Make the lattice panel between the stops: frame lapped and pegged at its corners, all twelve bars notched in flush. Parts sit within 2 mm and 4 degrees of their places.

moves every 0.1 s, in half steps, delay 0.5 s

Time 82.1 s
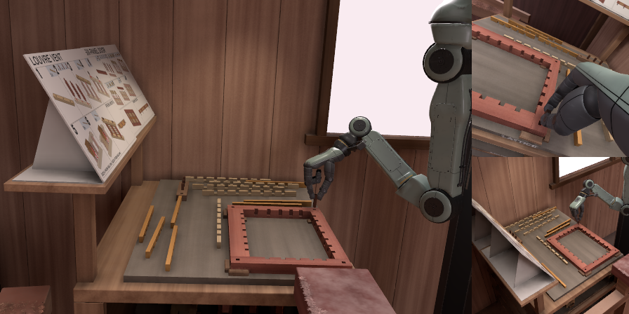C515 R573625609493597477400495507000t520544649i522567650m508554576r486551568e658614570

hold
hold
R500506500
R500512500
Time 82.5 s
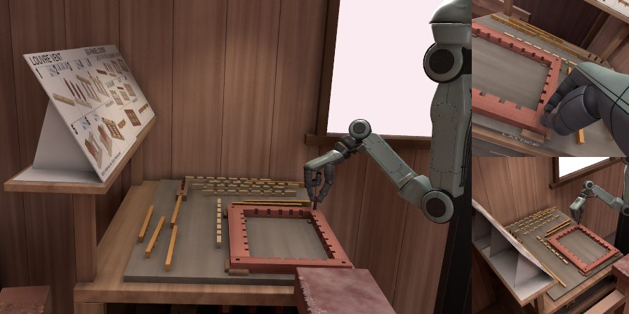C515 R573627609493597477400495507000t521544649i522567650m508554576r486551568e659614568

R500512500
R502512499
R502512499
R500512500
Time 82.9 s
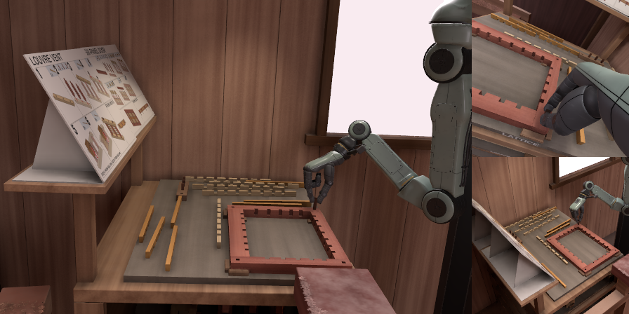C515 R573628609493597477400495507000t521544649i522567650m508554576r486551568e659614568

R500508500t500510497
R500506500t500508498i501492498
Rt500503499i500497499
Rt501500500i500500499
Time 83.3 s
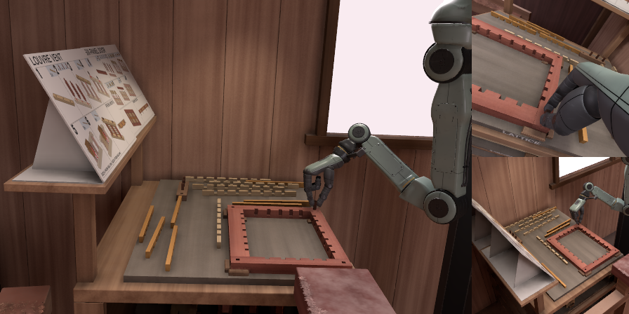C515 R573630609493597477400495507000t521544649i522567650m508554576r486551568e660613567

Rt501499500i500500499
Rt501499500i500501500
Rt500499500
Rt500497500i500503500
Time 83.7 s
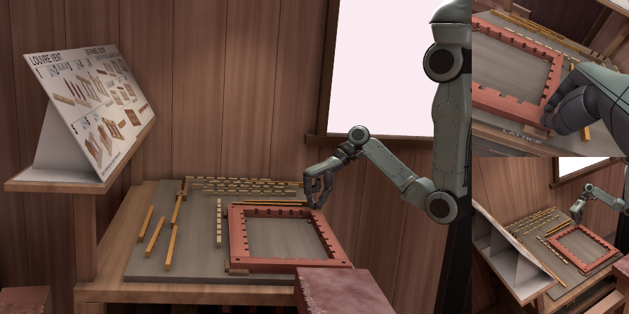C515 R573632609493597477400495507000t520544649i522567651m508554576r486551568e661613567

Rt500494500i499507500m500499503r500499503
Rt499495500i499506500m500499504r500498507
Rt499498500m500499509r500497508
Rm500499505r500499507
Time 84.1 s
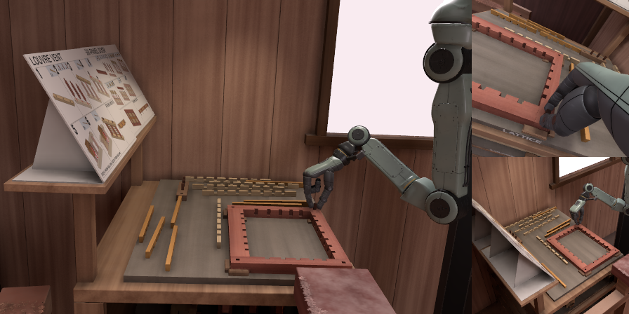C515 R573632609493597477400495507001t521542649i522569650m508554576r486551568e661613567

Rm500500503r500499505
Rm500500503r500500503
Rr500500502
hold
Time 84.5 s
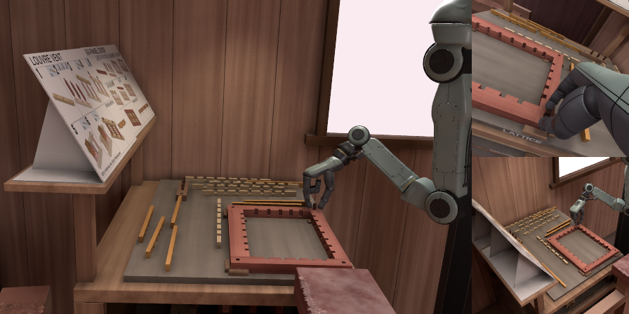C515 R573632609493597477400495507008t520537649i521575650m508553581r487549574e661613567

R500494500m500500503
R500470500
R494448502t500499500i500501500
R467450516504502501500m500500501
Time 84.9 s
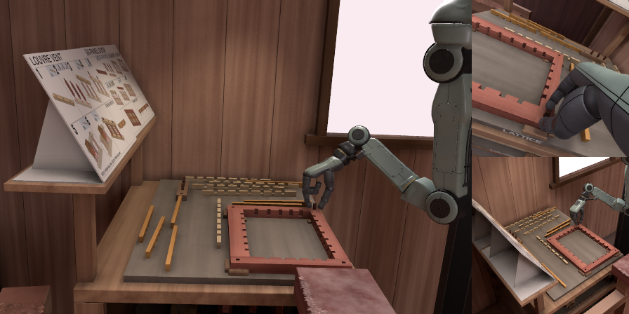C515 R573632609493597477400495507008t520537649i521575650m508553586r487548579e661613567

R435464533507500502500m500500501
R417482542510500503500
R410496546511500502500
R410500546512500504500
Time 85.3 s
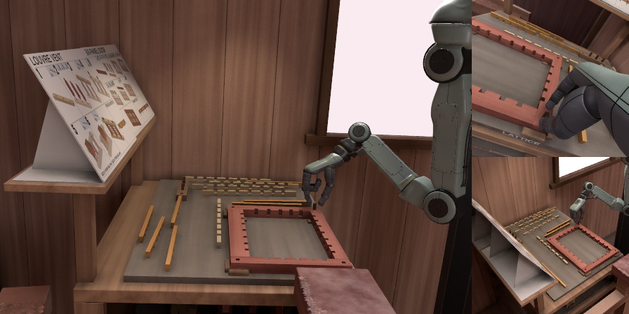C515 R573628609493597477400494507008t520537649i521575650m508552588r486549580e660613567

R410498546513500506500
R410500546512500504500
R410500546512502504500
R408500547513502506500
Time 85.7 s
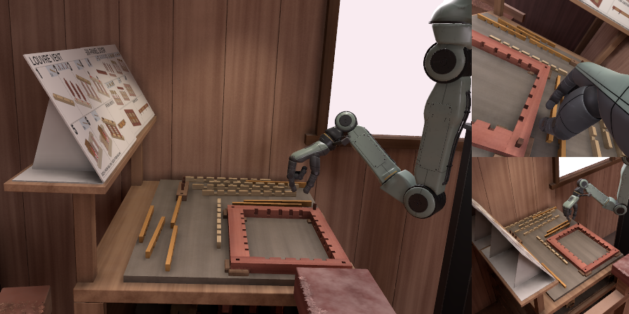C515 R558621616492598483400493507009t519536649i521576650m508552589r486549580e649614579

R410502546513500506500
R410502546512500504500
R410500546512502504500
R410500546515502505500
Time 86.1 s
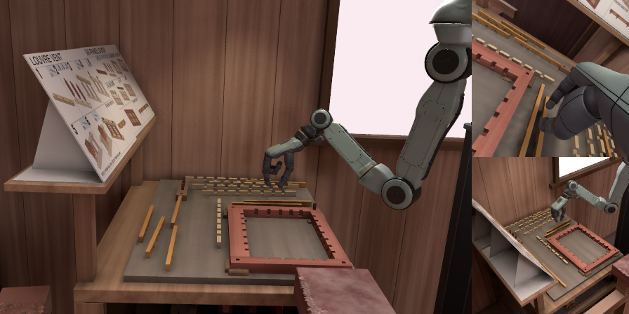C515 R538621627490599491401490506009t519536649i521576651m508552589r486549580e635612590

R410502546515502505500
R410502546513502506500
R411502548513502506500
R411502548513502506500
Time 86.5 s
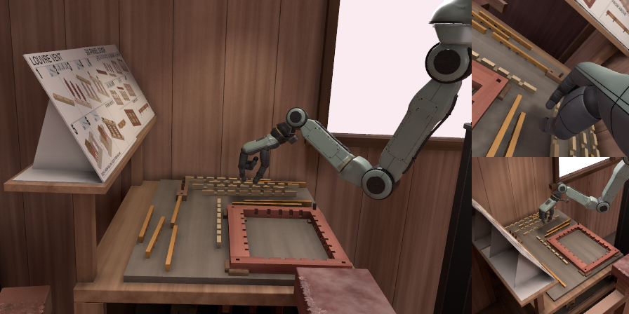C515 R515621638487599501401487505009t519536649i521576651m508552589r486549580e617606599

R410502546513500506500
R412502546515500505500
R416502544513502506500
R427506538510502505500
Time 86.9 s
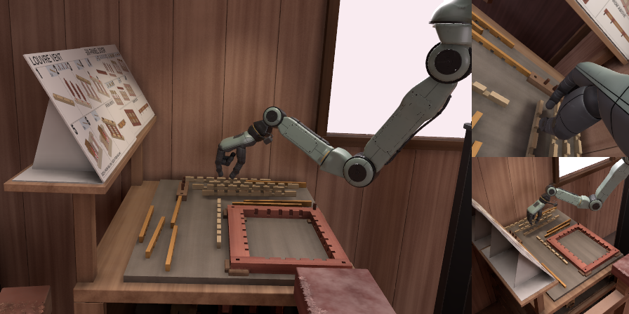C515 R497621647485598509401484505009t519536649i521576651m508552589r486549580e607600604

R437510533510502503500
R445512530510502503500
R457520523508502504500
R472528516506500504500
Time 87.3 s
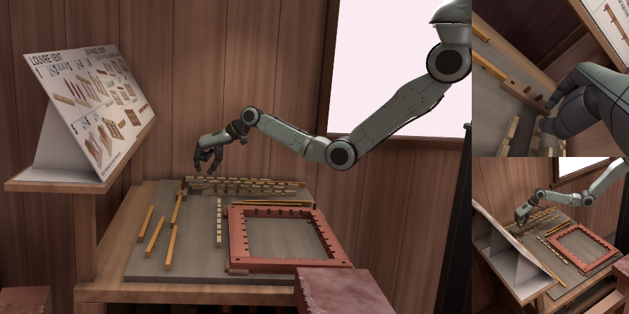C515 R476621658482597518402481503009t519536649i521576651m508552590r486549580e592589610

R486520509
hold
R503502501
hold
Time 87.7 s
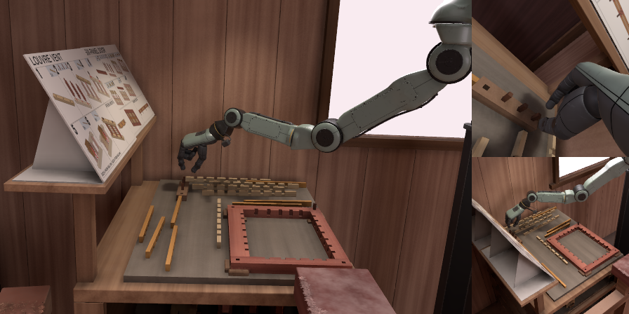C515 R461624665480595524402479504009t519536649i521576651m508552590r486549580e579573615

hold
hold
hold
R503500501
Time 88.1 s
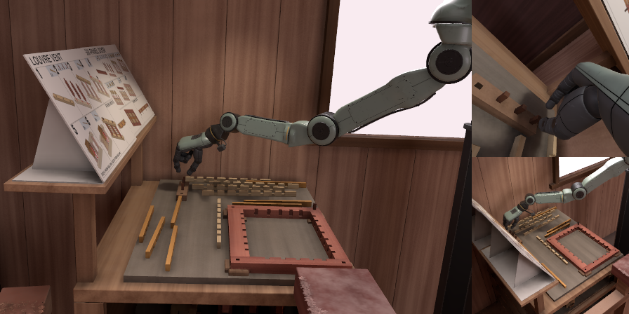C515 R459626666479595525403478503009t519536649i521576651m508552590r486549580e577571616

hold
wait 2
R500516500
R500530500
R500532500
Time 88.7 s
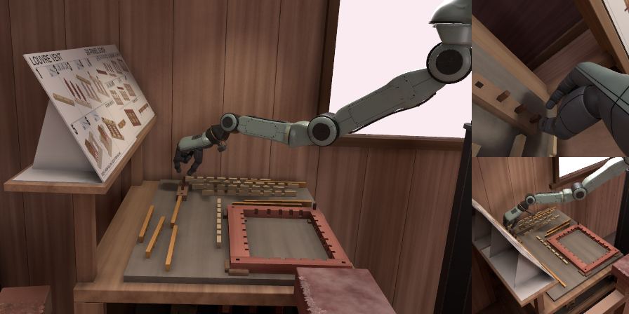C515 R460626667479594525403478503009t519536649i521576651m508552590r486549580e578571616

R497524499500502500500
R499514498
hold
hold
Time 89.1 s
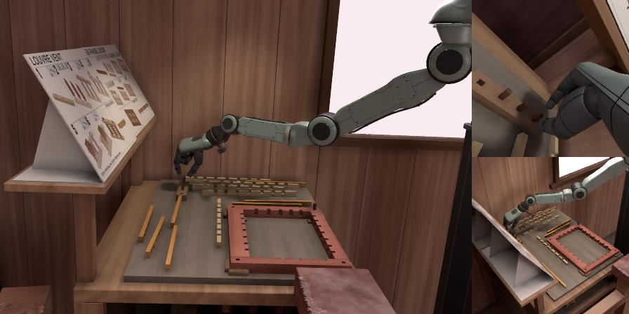C515 R460630667479594525403478503009t519536649i521576651m508552590r486549580e577571616

Rt500503500i500497500
Rt500506500i501494500
Ri501494500
Rt500505500i501493500
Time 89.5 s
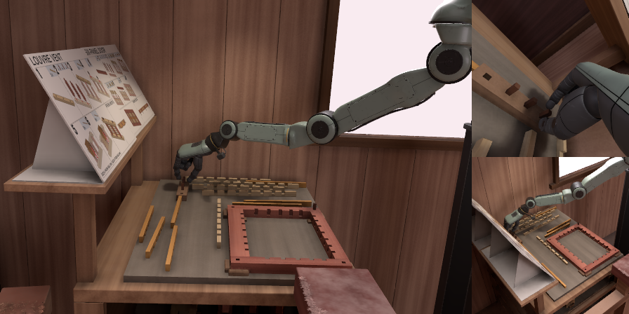C515 R460633666479594525403478504009t519536649i521576651m508552590r486549580e577570616

Rt500500499i500494500
Ri500493500
Rt500504499i500497499
Rt500508498i501494497m500500498r500500498
Rt501512498i502491496m500499496r500500496
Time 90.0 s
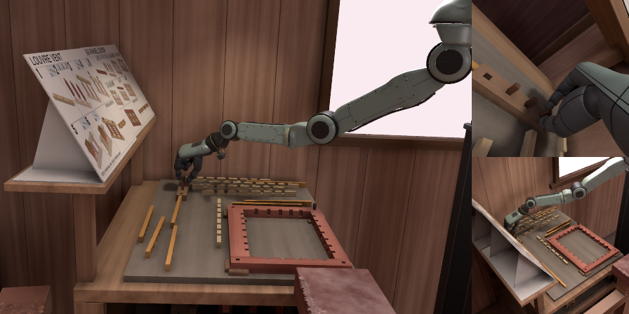C515 R460633666479595525403478504003t519540649i522571651m508552590r486549580e577570616

Rt501511497i502490496
R500498500m500500496r500500496
R500492500m500500496r500500497
R500486500m500500496r500500497
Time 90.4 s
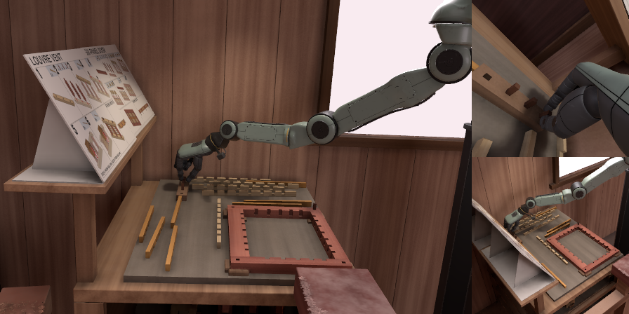C515 R460633666479594525403478504000t519540648i522566651m508552590r486549580e577570616

R500480500m500500496r500501497
R500476500
R500472500m500500496r500501497
R501472497
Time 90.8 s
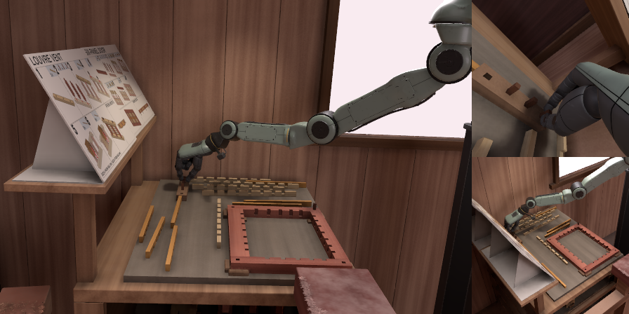C515 R460633666479595525403478504000t519543648i522566650m508552585r486549575e577570616

R511476483m500501497r500501497
R526482465
R536488451
R542494443
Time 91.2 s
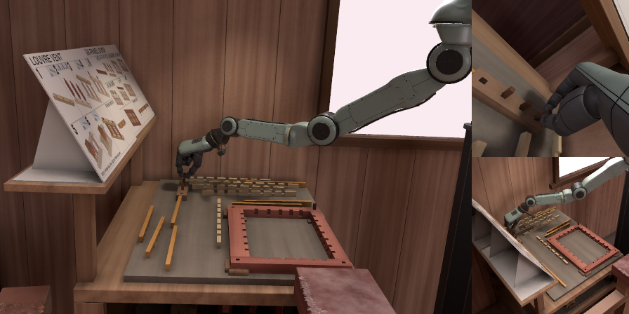C515 R460629666479595525403478504000t519543648i522566650m508552580r486549571e577571616

R547500435m500501499r500501499
R553502428
R557502421
R560502418
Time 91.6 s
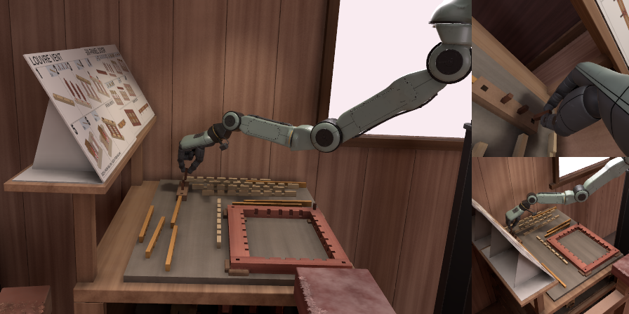C515 R463624663479594525403478504000t519543648i522566650m508553577r486551568e581577613

R560502418
R558502418
R558502418
R558502418
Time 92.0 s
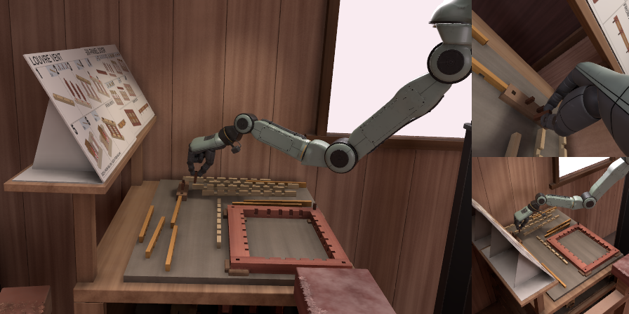C515 R473623649479594526403477504000t519543648i522566650m508554576r486551567e592591604

R559502420
R557502421
R551502429
R540502446
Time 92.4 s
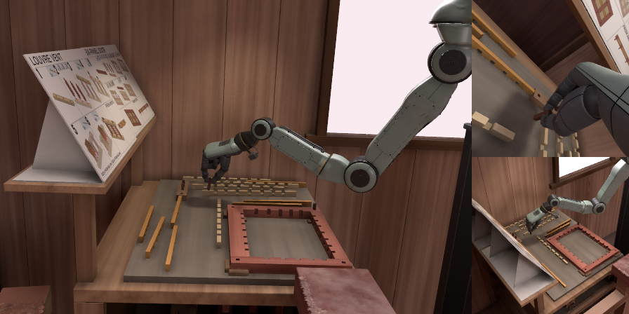C515 R487623631479594526403477504000t519543648i522566650m508554576r486552567e606602593

R526502465t502510497i501491497
R511502483
hold
hold
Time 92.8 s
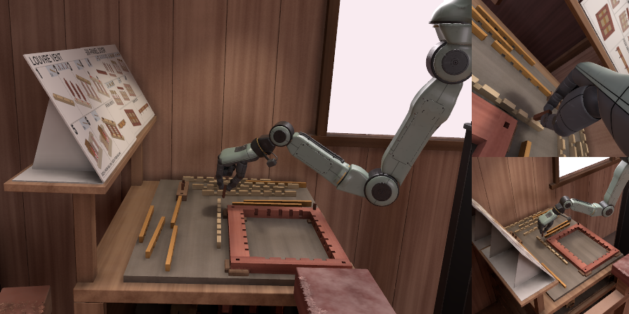C515 R502623612479594526403477504000t519543648i522566650m508554576r486552567e622610583

hold
hold
hold
hold
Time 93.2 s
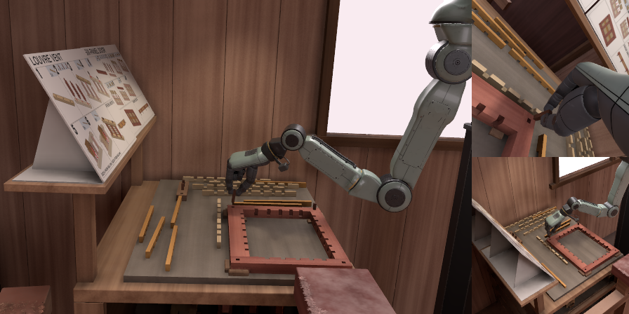C515 R507623605479594526403477504000t519544648i522566650m508554576r486552567e625611581

R497498499
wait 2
R497504499500498487500
R494508500498496477500
R494510500498498484500
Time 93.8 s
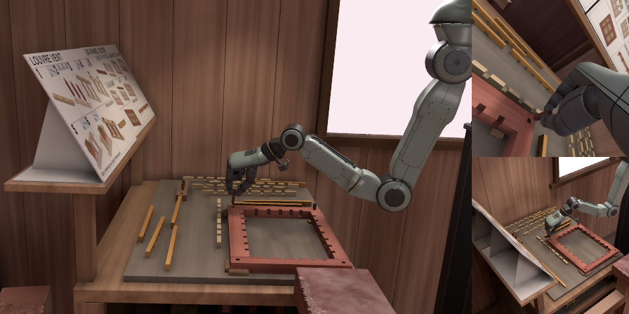C515 R506623605479595525403478504000t519544648i522566650m508554576r486552567e625611582

R498510501500500494500
R502508499
R502508499
R502512499
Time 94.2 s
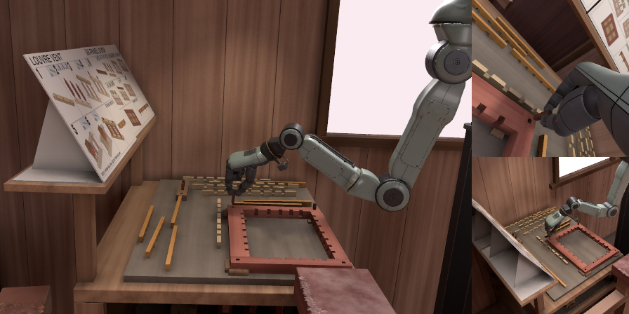C515 R506623605485596525401484503000t519544648i522566650m508554576r486552567e620609582

R500512500
hold
R500502500
hold
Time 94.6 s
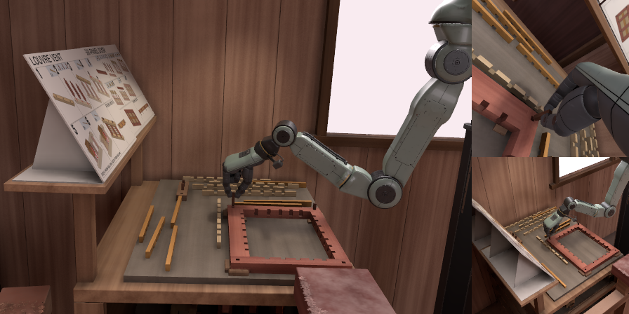C515 R506625605490596525401489502000t519544648i522566650m508554576r486552567e619609582

hold
R500506500
R500512500
R500514500
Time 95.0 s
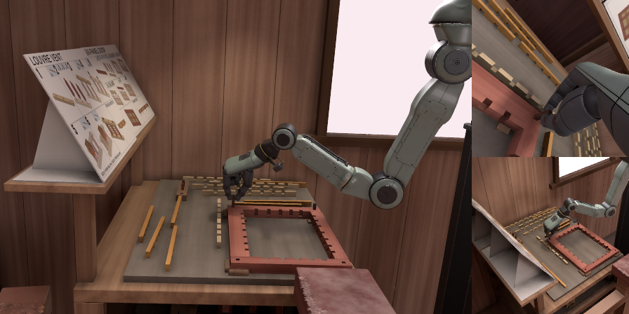C515 R506627605490596525401489502000t520544648i522566650m508554576r486552567e619609582

R500512500
R500510500
R500510500
R502508499
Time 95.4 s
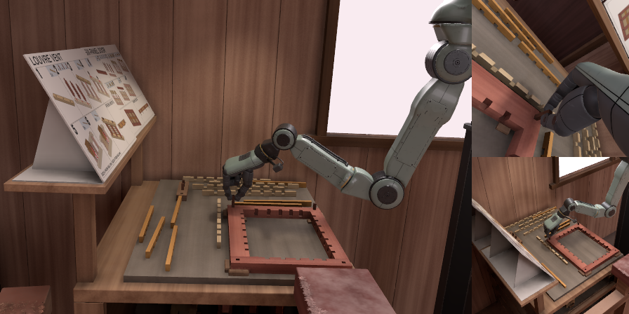C515 R506628605490596525401489502000t520544648i522566650m508554576r486552567e620609582

R502506499t502508498i501493498
Rt500503499i500498499
Rt500499500i500500499
Ri500500499
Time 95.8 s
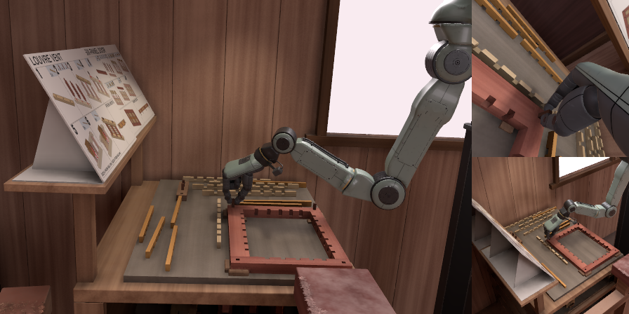C515 R506631605490596525401489502000t520544648i522566650m508554576r486552567e621609582

Rt500499500i500501500
Rt500499500
Rt500497500i500503500
Rt500494500i499506500m500499503r500499504
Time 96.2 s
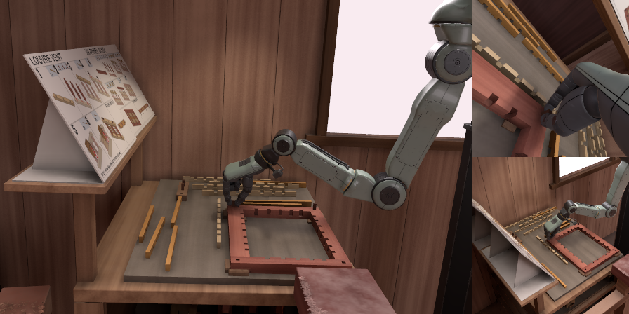C515 R506632605490596525401489502000t520543648i522568650m508554576r486552567e621610582

Rm500500505r500499506
Rm500499509r500499506
Rt501497500m500500506r500499507
Rm500501505r500499506
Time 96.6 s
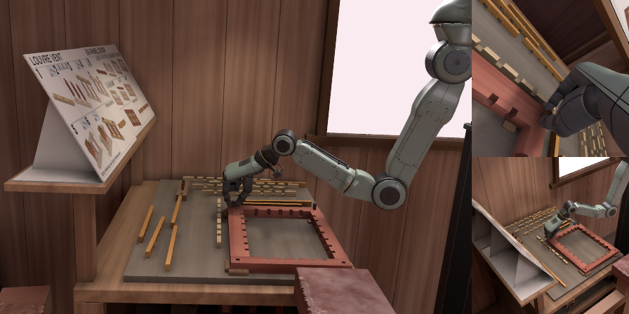C515 R506632605490596525401489502001t519542648i522569650m508554576r486552567e621610582

Rm500500503r500498505
Rt500499501m500500503
hold
Rm500500502
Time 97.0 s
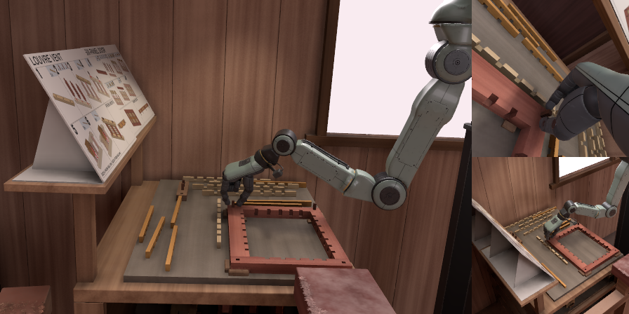C515 R506632605490596525401489502009t519537648i521575650m508553583r486550573e621610582

hold
Rm499499502
hold
R500494500
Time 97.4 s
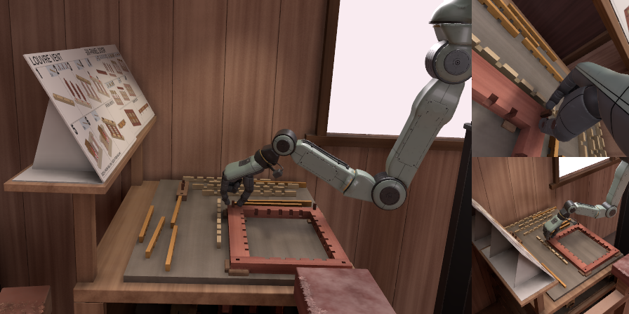C515 R506632605490596525401489502010t520535648i521575650m508553587r487548579e621610582

R500470500
R491450510i500501500
R468458535t500501500
R448478558501500497500
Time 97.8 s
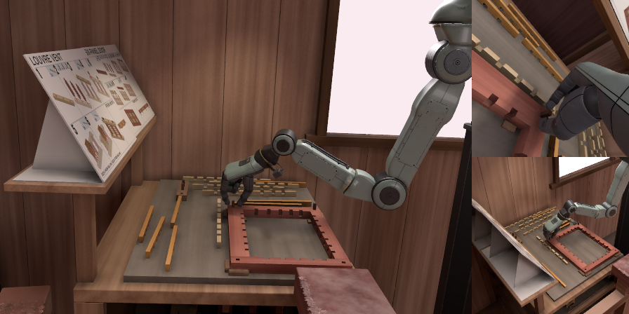C515 R506632605490596525401489502009t520536649i521575650m508553589r487548579e621610582

R438492571501500496500
R433498574
R433500576500500500500
R435498576502500499500
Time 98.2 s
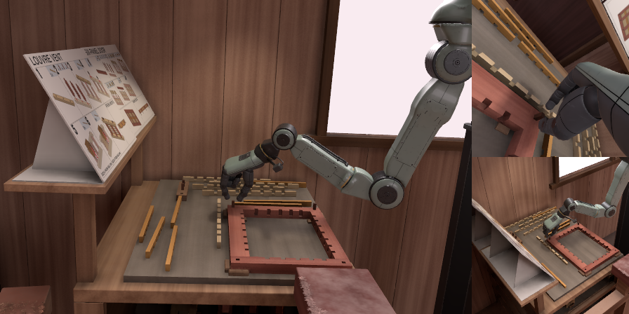C515 R504625607489596525401489502010t519535649i521575650m507552590r487548579e615608584

R435498574502502499500
R435500574502502499500
R438500571500500500500
R441500567500500500500
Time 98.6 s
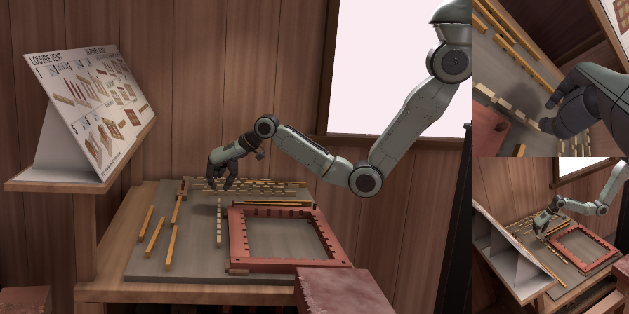C515 R490623622492597525400492502009t520536649i521575650m507552590r487548579e600599592

R448500558502500499500
R454502550
R458506544
R466512537
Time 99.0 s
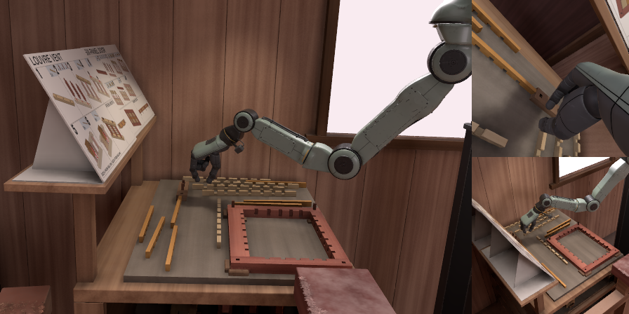C515 R475623639495597526400494503009t520536649i521575650m507552590r487548579e586587601

R474514528500500500500
R486510515
hold
hold
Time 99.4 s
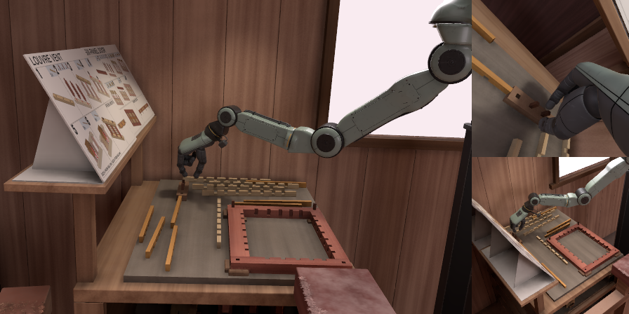C515 R465624650496597526400495503009t520536649i521575650m507552590r487548579e577576607

hold
R499516498
R499530498
R500532500
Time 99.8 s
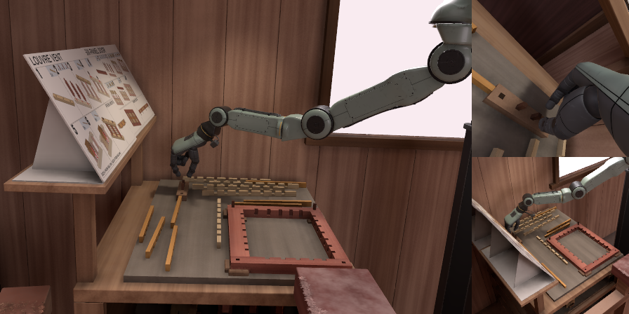C515 R460626657497597525400496503009t520536649i521575650m507552590r487548579e571565612

R500524500
R502514499
hold
hold
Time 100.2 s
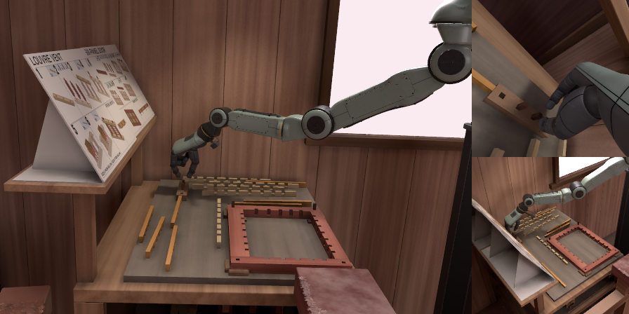C515 R460627656496597526400495503009t520536649i521575650m507552590r487548579e571565612

Rt500503500i500498500
Rt500506500i500495500
Rt500506500
Rt500506500i501495500
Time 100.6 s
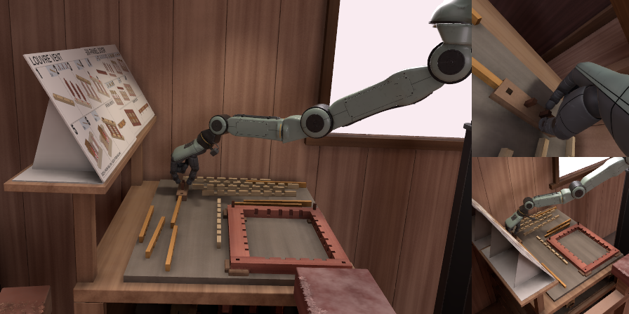C515 R460633656496597526400495503009t520536649i521575650m507552590r487548579e570564612

Rt500506500i501495500
Rt500506500i501495500
Rt500502499i500498499
Rt501506497i501494497m501500498r500500499
Rt501509496i501490496m501500496r500500496
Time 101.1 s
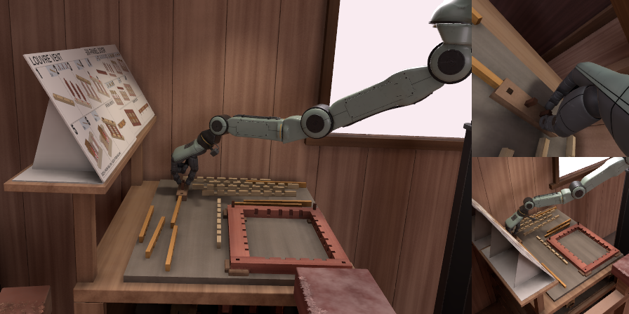C515 R460633656496597526400495503002t520541649i521571650m507552590r487548579e570564612

Rt501510497
Rt501510497m500500496r500500496
R500492500m500500496r500500497
R498486501m500500496r500500497
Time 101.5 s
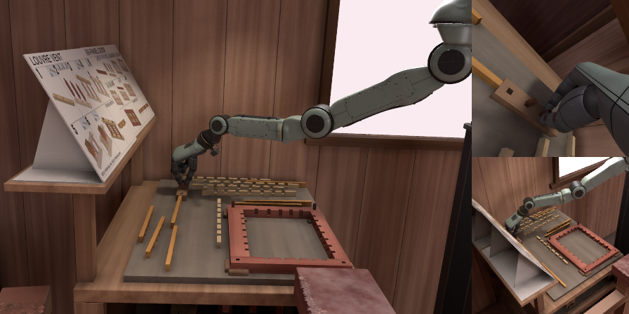C515 R460633656496597526400495503000t519544650i522569651m507552590r487548579e570564612

R500480500m500500496r500501497
R500476500
R500474500m500500496r500501497
R501470497
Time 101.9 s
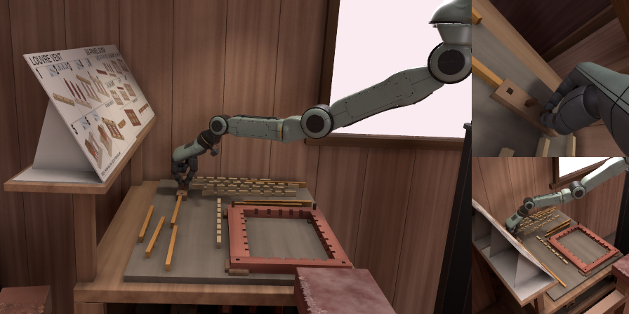C515 R460633656496597526400495503000t520545648i522568650m508552585r487548575e570564612

R510474482500496500500m500500497r500501497
R519480464500490500500m500501498
R530490447500486500500
R540496437502482499500m500501499r500502499
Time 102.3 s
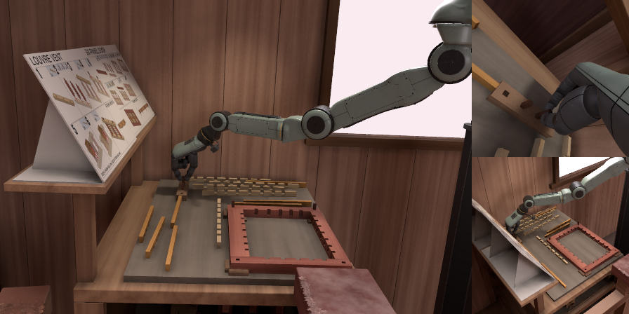C515 R460629656496597526400495503000t520545648i522568650m508553580r487549571e571565612

R545502429500480500500
R548502420499476498500
R553502409499474498500
R554502407499474498500
